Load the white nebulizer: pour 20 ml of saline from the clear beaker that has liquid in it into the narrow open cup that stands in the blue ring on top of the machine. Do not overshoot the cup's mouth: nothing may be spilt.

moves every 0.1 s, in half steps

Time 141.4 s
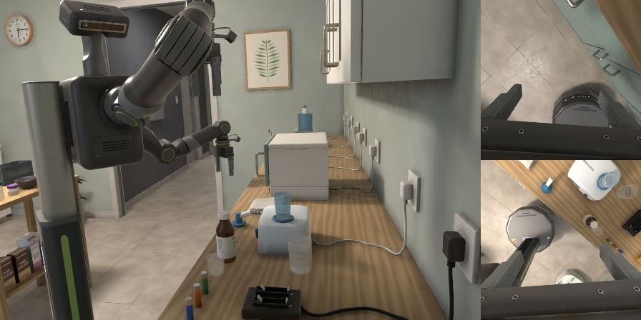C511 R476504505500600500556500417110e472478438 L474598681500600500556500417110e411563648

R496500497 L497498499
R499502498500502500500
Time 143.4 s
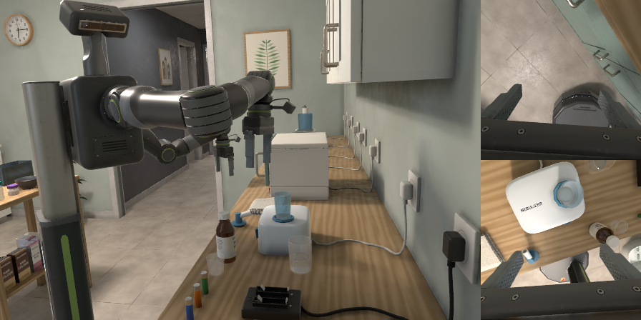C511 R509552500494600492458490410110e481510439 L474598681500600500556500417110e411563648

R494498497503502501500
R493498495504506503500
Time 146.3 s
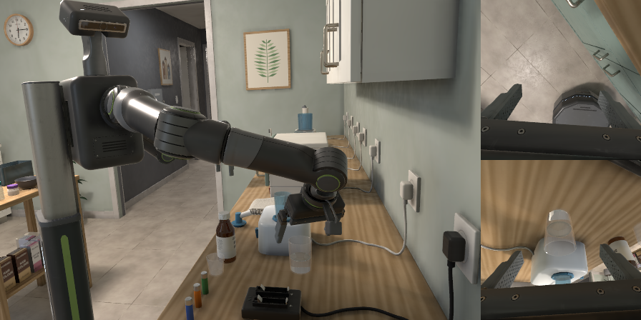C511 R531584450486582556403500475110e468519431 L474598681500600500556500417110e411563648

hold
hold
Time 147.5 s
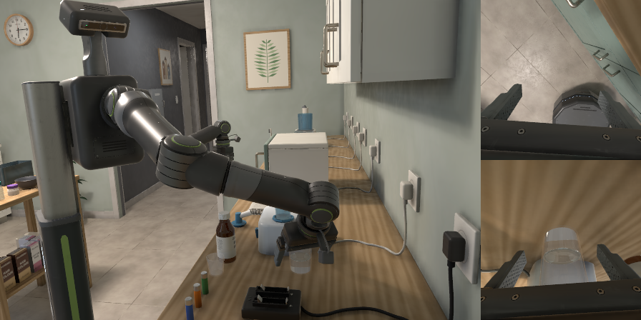C511 R530603459486582556403500476102e467535434 L474598681500600500556500417110e411563648

R496504502500500500496
hold
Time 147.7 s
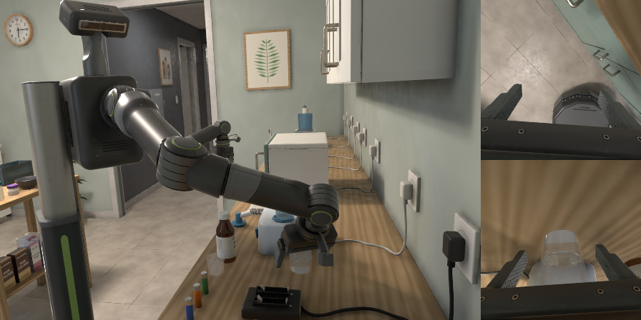C511 R529604459486582556403500476098e467536435 L474598681500600500556500417110e411563648

R496496500499500498496
R496498500
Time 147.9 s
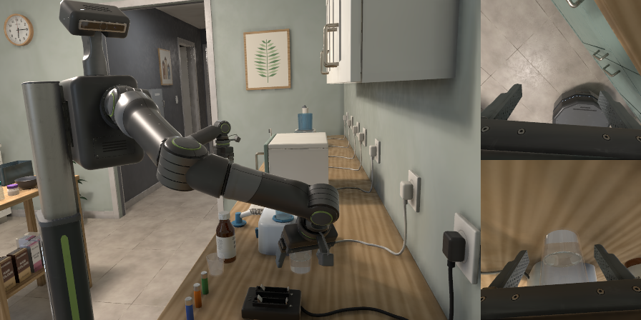C511 R529604459486582556403500476094e467535434 L474598681500600500556500417110e411563648

R496498500500500500496
hold
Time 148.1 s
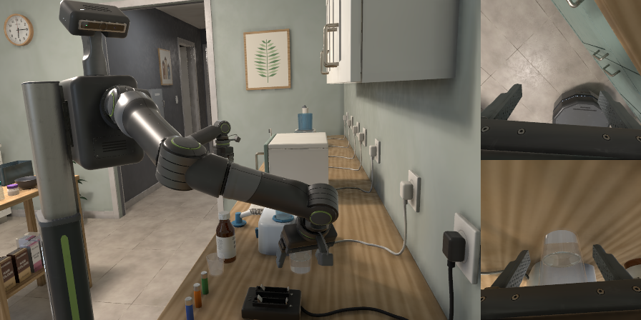C511 R529604459486582556403500476090e467535434 L474598681500600500556500417110e411563648

R498496501500500500496
hold
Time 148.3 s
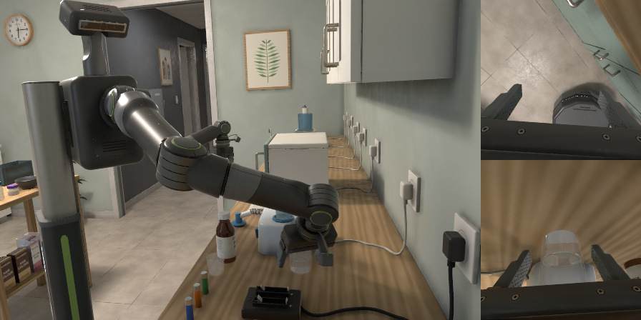C511 R529604459486582556403500476086e467535435 L474598681500600500556500417110e411563648

R496496502500500500496
R496498500
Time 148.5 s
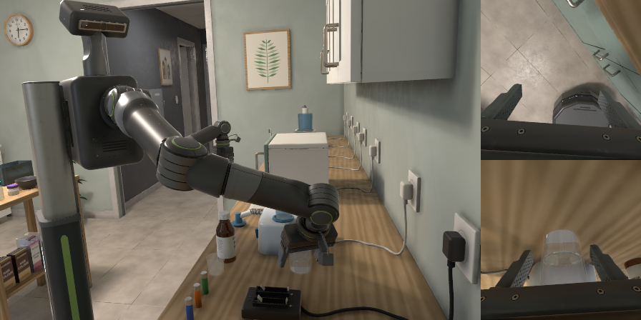C511 R529604459486582556403500476082e467535435 L474598681500600500556500417110e411563648

R496498500500500500496
hold
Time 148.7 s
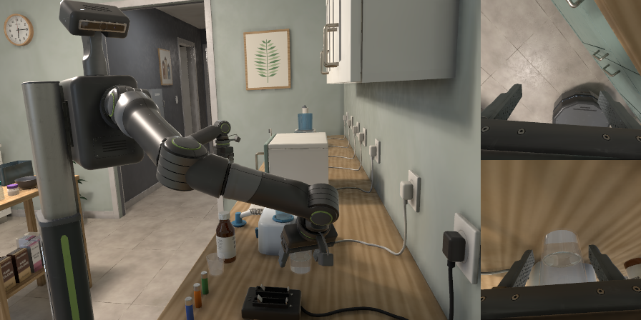C511 R529604459486582556403500476078e467535435 L474598681500600500556500417110e411563648

R498496501499500498496
hold
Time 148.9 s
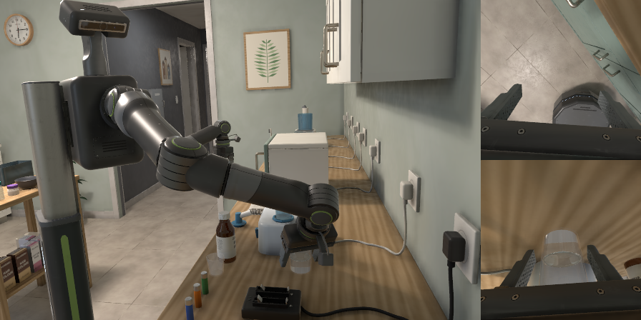C511 R529604459486582555403500476074e467535434 L474598681500600500556500417110e411563648

R496498500500500500496
hold
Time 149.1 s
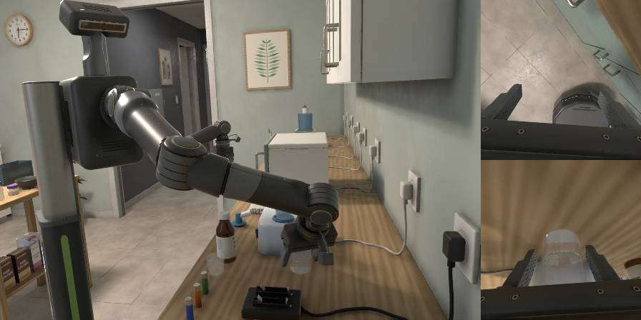C511 R529604459486582555403500476070e467535434 L474598681500600500556500417110e411563648

R496498502502500499496
hold
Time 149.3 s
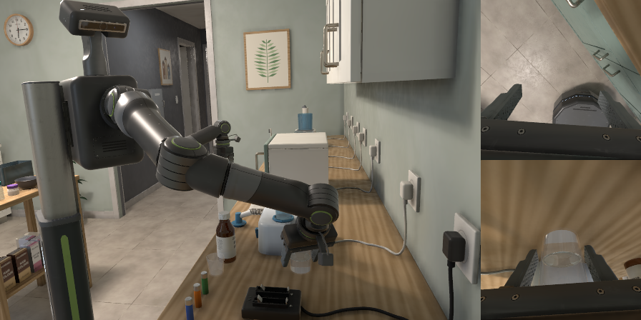C511 R529604459486582556403500476066e467535434 L474598681500600500556500417110e411563648

R497498499500500500496
hold
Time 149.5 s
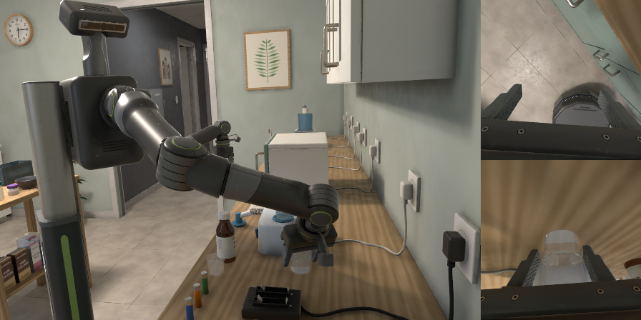C511 R529604459486582556403500476062e467535435 L474598681500600500556500417110e411563648

R496496502500500500496
hold
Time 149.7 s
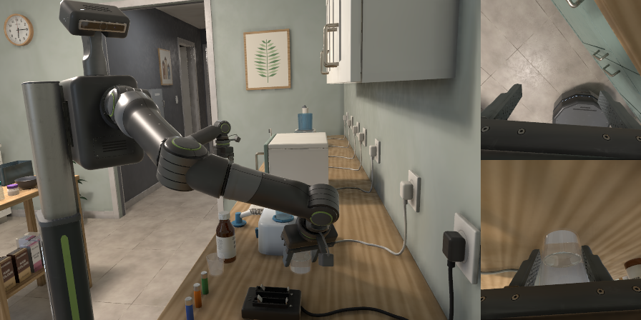C511 R529604459486582556403500476058e467535435 L474598681500600500556500417110e411563648

R496496500499500498496
R497498499
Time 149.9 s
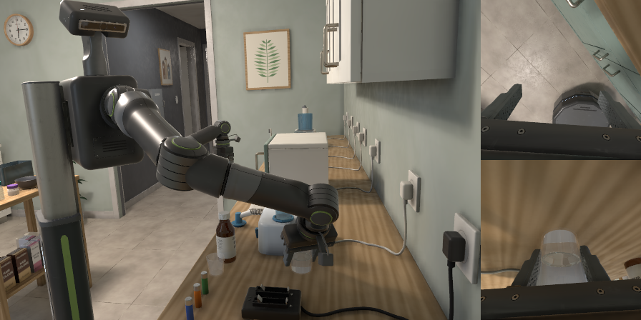C511 R529604459487582556403500476054e467535434 L474598681500600500556500417110e411563648

R497498499500500500496
hold
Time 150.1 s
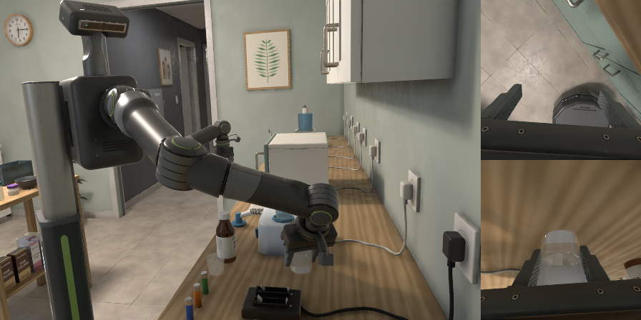C511 R529604459487582556403500476053e467535434 L474598681500600500556500417110e411563648

R496498502500500500496
hold
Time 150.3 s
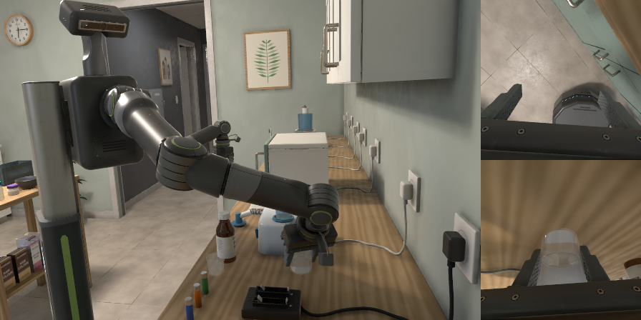C511 R529604459486582556403500476053e467535434 L474598681500600500556500417110e411563648

hold
R496490502
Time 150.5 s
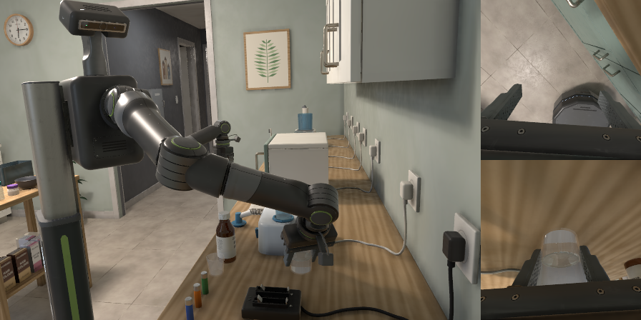C511 R529604459487582556403500476053e467535434 L474598681500600500556500417110e411563648

R496478502
R497460499
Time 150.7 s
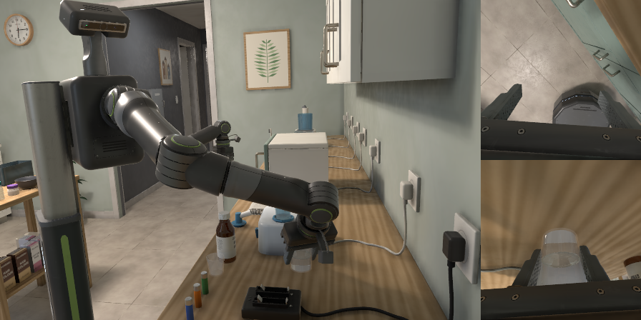C511 R529602459486582556403500476053e467534434 L474598681500600500556500417110e411563648

R496442497
R497426499500494500500
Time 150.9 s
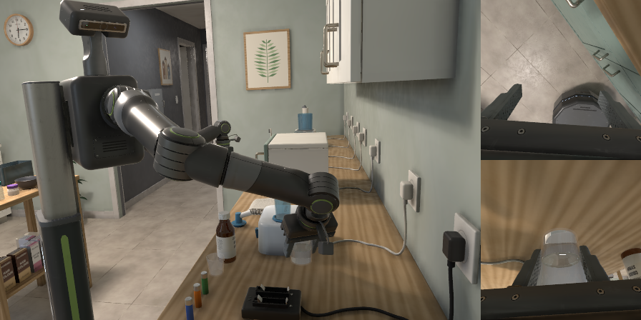C511 R530596459487582556403500476053e467528432 L474598681500600500556500417110e411563648

R499418503500486500500
R502426508497476499500
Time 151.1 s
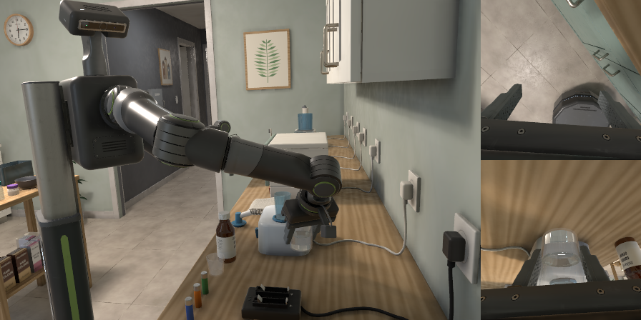C511 R530587459484582555404500471053e468521431 L474598681500600500556500417110e411563648

R502442512496470497500
R503458514492470498500
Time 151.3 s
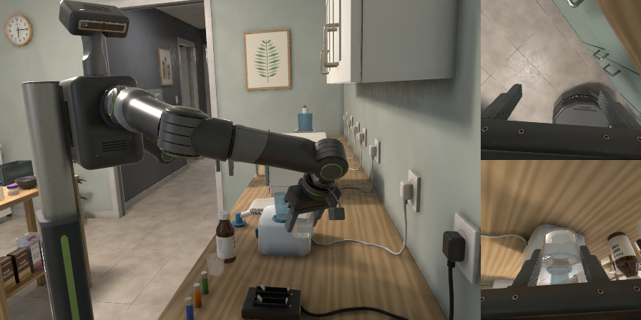C511 R530582460480583552407500463053e470519432 L474598681500600500556500417110e411563648

R503468514487470493500
R504474516485472490500
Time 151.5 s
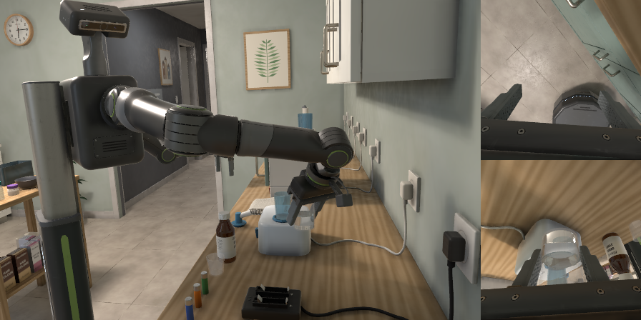C511 R532578462475586545413500450053e472518433 L474598681500600500556500417110e411563648

R503478519483474489500 L496498500
R504482520482476487500
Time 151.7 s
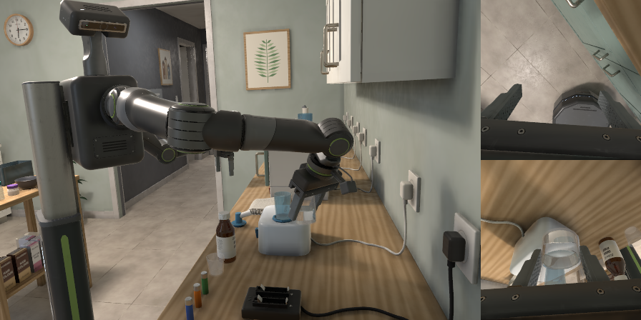C511 R532576464474590536419500442053e474517434 L474598681500600500556500417110e411563648

R504484520483476484500
R505486522482478483500
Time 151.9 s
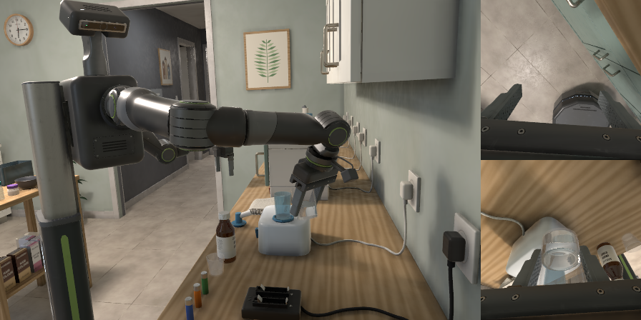C511 R533574466476593528425500434053e474516435 L474598681500600500556500417110e411563648

R505486522481480481500
R503486523480482479500
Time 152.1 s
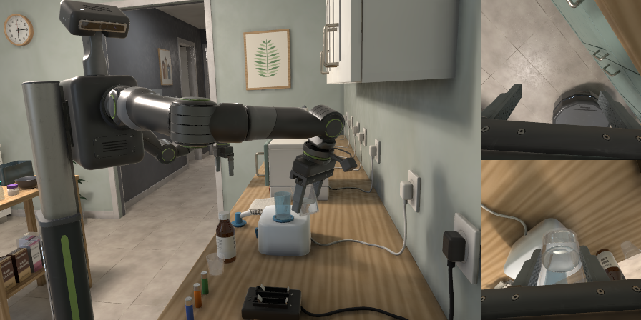C511 R534573469481596519430500429053e475514435 L474598681500600500556500417110e411563648

R502488524481486478500
R500488521481488476500
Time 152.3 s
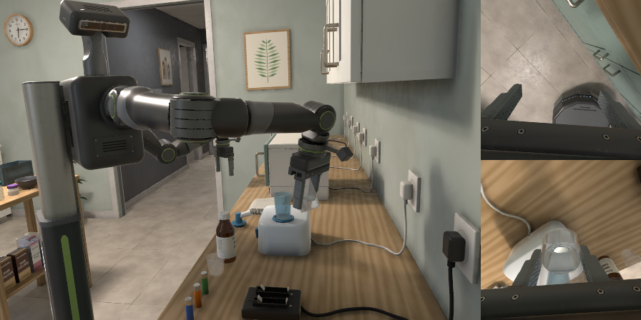C511 R535572471488599510434500425053e475512434 L474598681500600500556500417110e411563648

R499488519481490476500
R497490515484494479500
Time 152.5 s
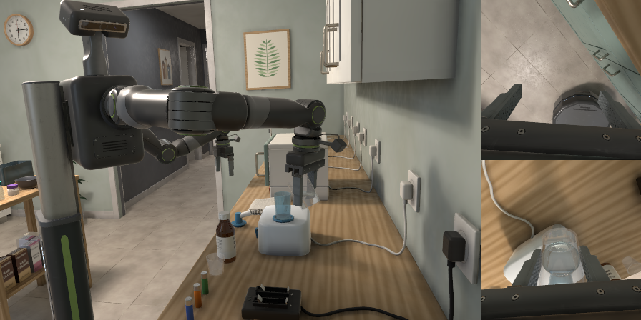C511 R536571474497600502437500422053e474508434 L474598681500600500556500417110e411563648

R495490512489498483500
R494492506492498489500
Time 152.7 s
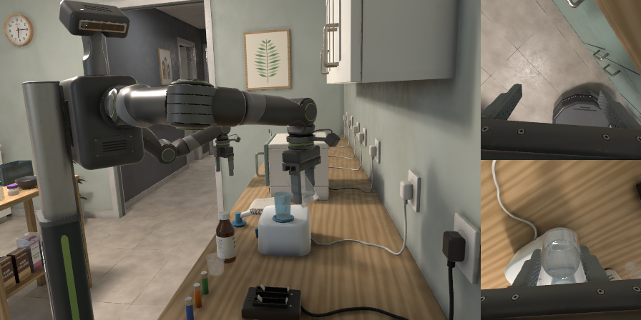C511 R536571475504600497438500421053e474505434 L474598681500600500556500417110e411563648

R495494503496500493500
R496496500498500496500
